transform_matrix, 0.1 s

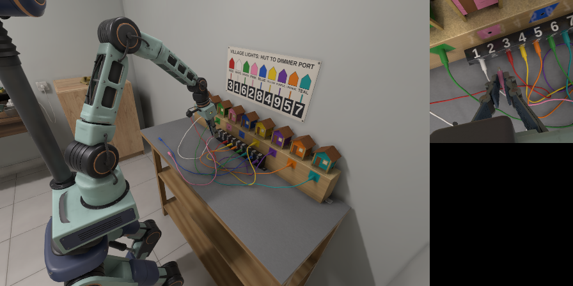R 573 143 89, 34 -2 -94, -1 -100 2, 11. Base. Camera 51 -600 598, 49 69 -53, 82 -57 2
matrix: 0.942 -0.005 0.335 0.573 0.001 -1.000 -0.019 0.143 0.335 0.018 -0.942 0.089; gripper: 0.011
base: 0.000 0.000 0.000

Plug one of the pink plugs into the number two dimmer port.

matrix: 0.939 0.056 0.340 0.587 0.056 -0.998 0.009 0.144 0.340 0.011 -0.940 0.061; gripper: 0.000
